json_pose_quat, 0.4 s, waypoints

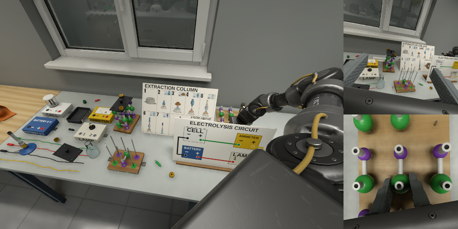R 374 -728 39, 33 -23 -91, -58 -81 0, 30. L 510 319 454, 44 -89 -7, -90 -44 0, 110. Base. Head -38 44. Camera 115 -50 741, 57 -44 -69, -61 -79 0
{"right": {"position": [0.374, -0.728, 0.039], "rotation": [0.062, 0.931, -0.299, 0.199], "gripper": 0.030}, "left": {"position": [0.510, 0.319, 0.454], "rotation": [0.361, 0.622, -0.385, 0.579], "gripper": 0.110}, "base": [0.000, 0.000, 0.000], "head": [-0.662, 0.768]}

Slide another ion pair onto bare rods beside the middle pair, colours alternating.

{"right": {"position": [0.375, -0.690, 0.188], "rotation": [0.075, 0.916, -0.297, 0.260], "gripper": 0.024}, "head": [-0.660, 0.768]}
